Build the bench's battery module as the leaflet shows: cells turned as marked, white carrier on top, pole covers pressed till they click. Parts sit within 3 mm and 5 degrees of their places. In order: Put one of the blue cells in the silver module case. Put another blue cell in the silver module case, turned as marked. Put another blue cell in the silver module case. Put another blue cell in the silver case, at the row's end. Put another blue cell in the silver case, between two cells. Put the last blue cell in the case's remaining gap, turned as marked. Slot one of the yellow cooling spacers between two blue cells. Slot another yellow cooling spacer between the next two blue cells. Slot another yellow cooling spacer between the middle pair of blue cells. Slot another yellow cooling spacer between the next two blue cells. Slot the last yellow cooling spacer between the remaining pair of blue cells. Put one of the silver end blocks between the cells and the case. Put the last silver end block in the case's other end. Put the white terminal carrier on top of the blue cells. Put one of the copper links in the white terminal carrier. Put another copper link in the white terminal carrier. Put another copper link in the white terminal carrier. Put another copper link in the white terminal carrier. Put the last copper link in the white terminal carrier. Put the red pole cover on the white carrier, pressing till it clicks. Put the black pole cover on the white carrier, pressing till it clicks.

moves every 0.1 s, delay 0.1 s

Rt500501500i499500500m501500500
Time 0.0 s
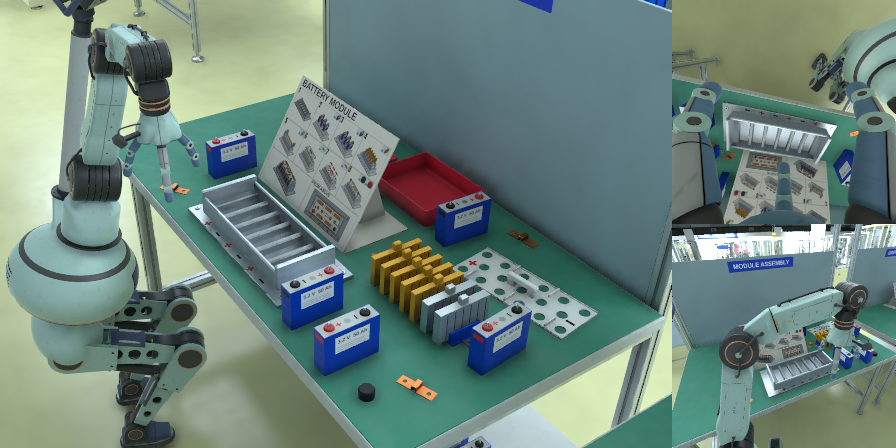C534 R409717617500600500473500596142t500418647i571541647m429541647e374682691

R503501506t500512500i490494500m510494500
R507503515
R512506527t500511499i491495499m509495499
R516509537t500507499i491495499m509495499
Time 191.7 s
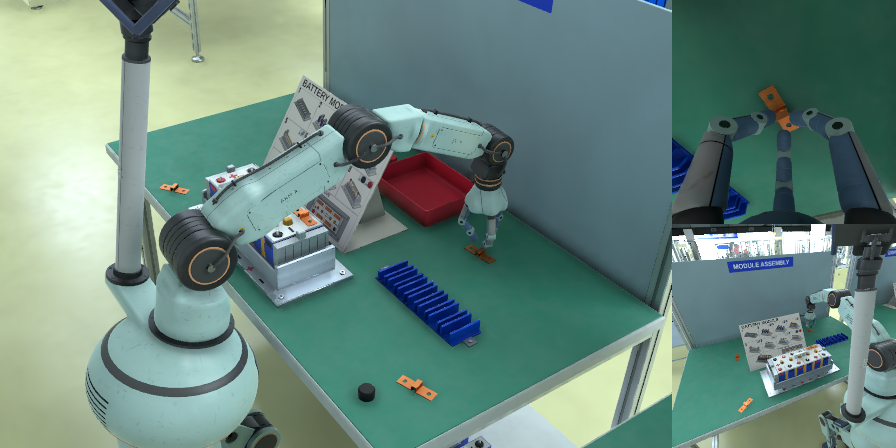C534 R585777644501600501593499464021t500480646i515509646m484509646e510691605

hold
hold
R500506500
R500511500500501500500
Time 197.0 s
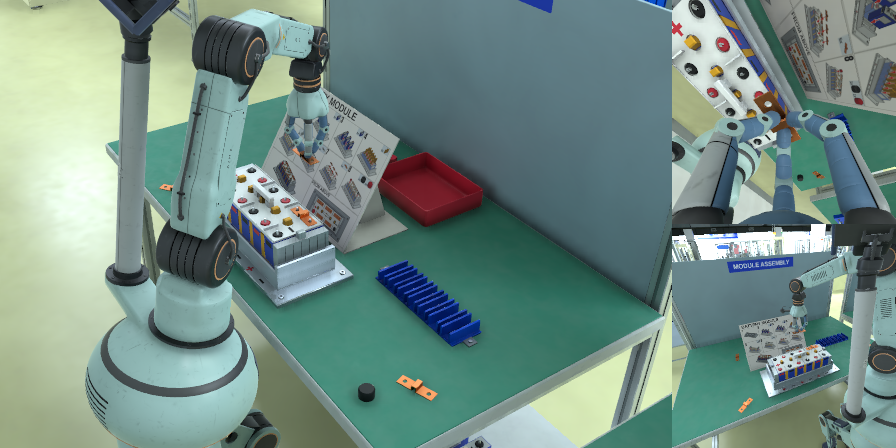C534 R481727660499600498589500455011t500486647i510506646m488507647e452637584

R467532504
R477531503501501502500
R487525502
R494516501
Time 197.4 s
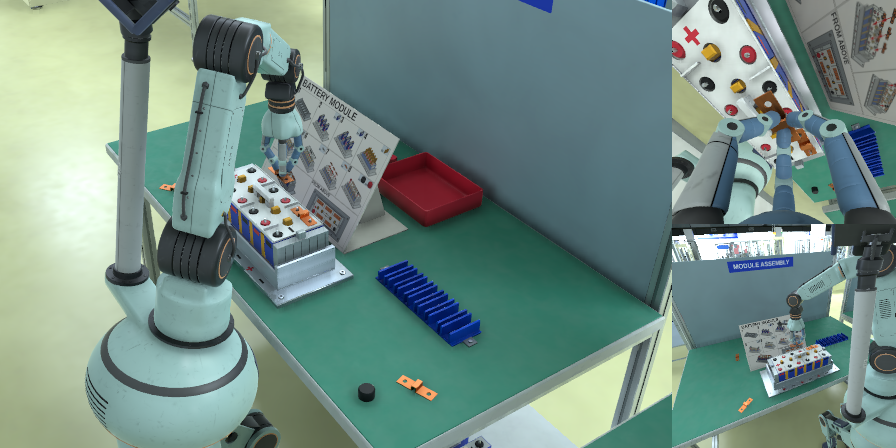C534 R468741662498600499589501454011t500486647i510506646m488507647e452637587

R498507500500500500500
hold
hold
R501510500501499499500
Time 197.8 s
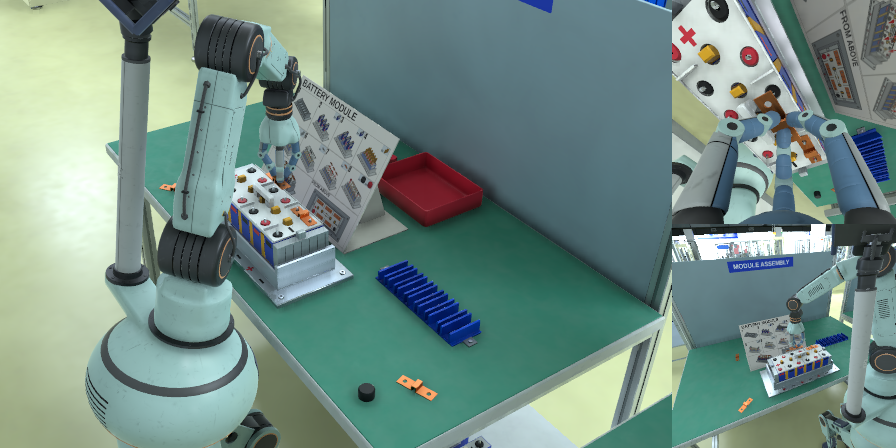C534 R467743662498600499589501454011t500486647i510506646m488507647e452638589

R502519500501497499500
R501516500
R501509500
R500506499
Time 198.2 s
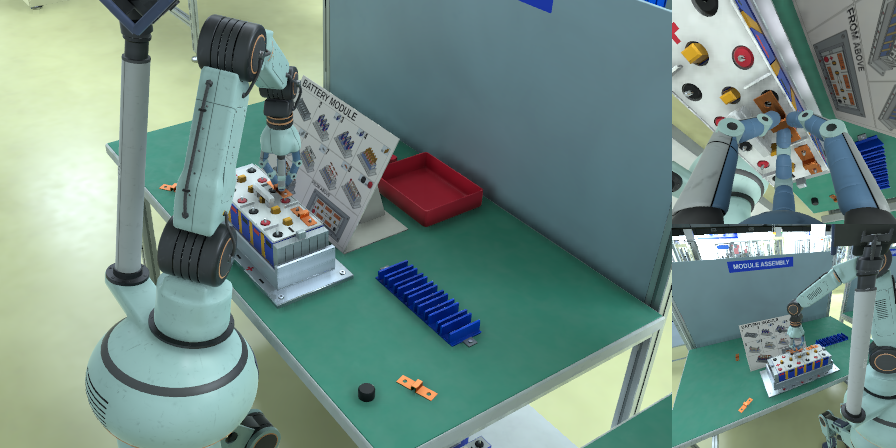C534 R468750662499600499590501456011t500486647i510506646m488507647e453639592

R500506499
R500506500
R500506501
R500504500500500499500
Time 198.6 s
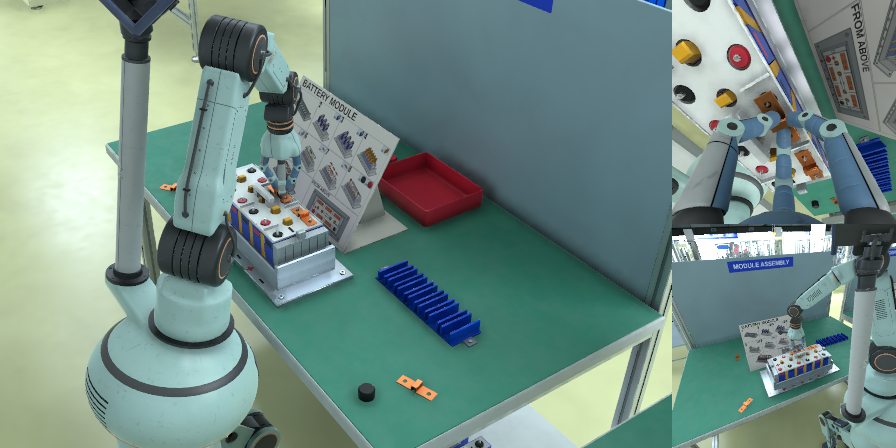C534 R468752662499600500590501456011t500486647i510506646m488507647e453639593

hold
Ri499498499
hold
Rt500504498m505496497
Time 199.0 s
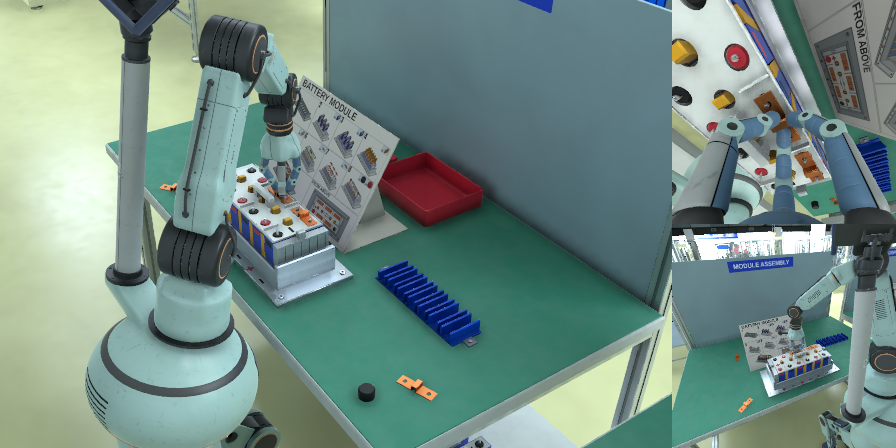C534 R468753662500600499590500456011t500486647i511506647m488507647e453640594

Rt500501499i499500499m502499499
Rt500499500i501501500m499501500
Rt500497500i503502500m497501500
Rt500495500i504503500m495502500
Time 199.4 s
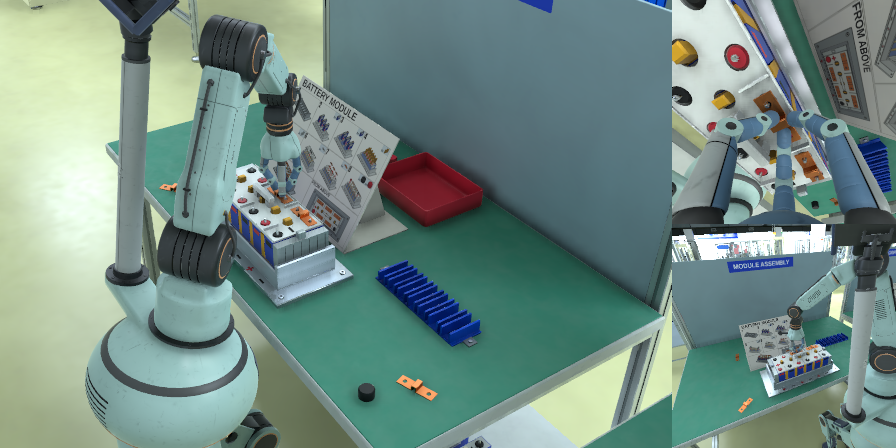C534 R468753662500600499590500456012t500485647i511506646m487507647e453640594

Rt500491500i508505500m492504500
Rt500494500m495503500
Rt500497500
Ri502501500m499502500
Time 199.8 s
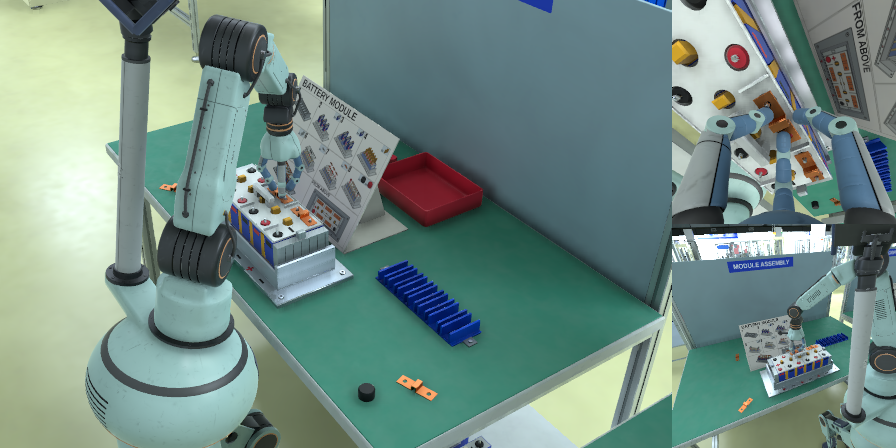C534 R468753662500600500590500456028t500477647i518510646m481510647e453640593

R500500500
Rm499502500
R500499500
R500497500t500501500m500501500
R501490499t500504498i495498498m505497498
R503485496t500505498i495497498m506496498
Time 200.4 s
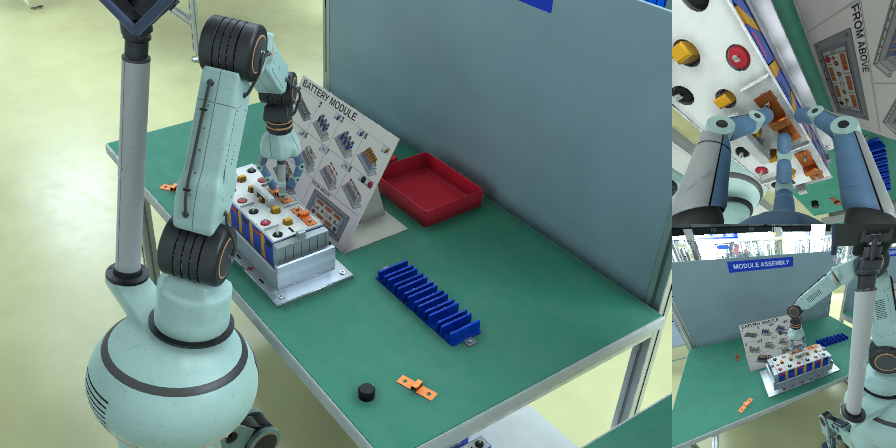C534 R468752662500600499590500456029t500478647i519511646m481512646e453639593

R509484488500499500500i495497498
R516487479500498500500t500500501i500500501m499500500
R524492469500498500500t500502500i498499500m502499500
R528498462500497500500t500498502i503502502m497502502
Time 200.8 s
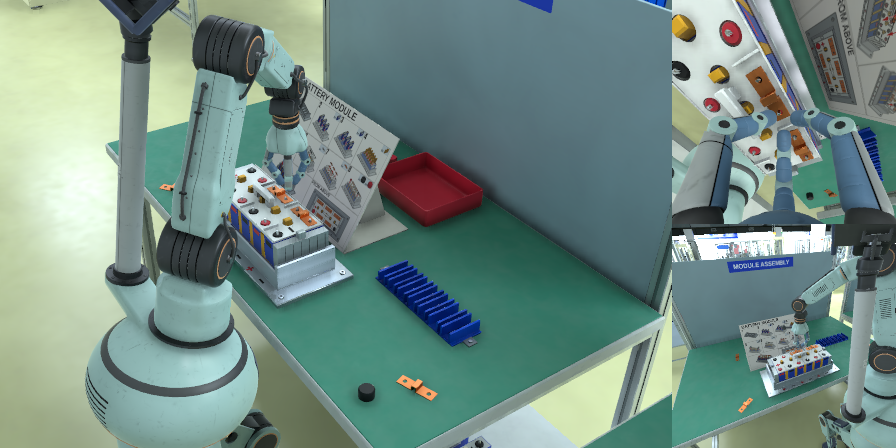C534 R472746657500600500590500457019t500482645i515508645m486508645e452637586

R530501458500497500500t500498501
R530503457499497499500
R530505456499497499500
R530507456499497499500
